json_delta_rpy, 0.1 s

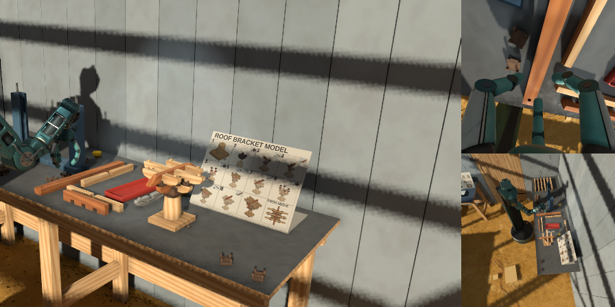R 266 392 104, 1 0 -100, 66 -75 1, 55, tips 0 -36 153, 31 18 153, -31 18 153. Base. Camera 761 -1360 696, 10 95 -29, 99 -8 7

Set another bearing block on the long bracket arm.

{"arm": {"position": {"x": -16.5, "y": 8.0, "z": -8.2}, "rotation": {"roll": 0.3, "pitch": 0.3, "yaw": 3.6}}}
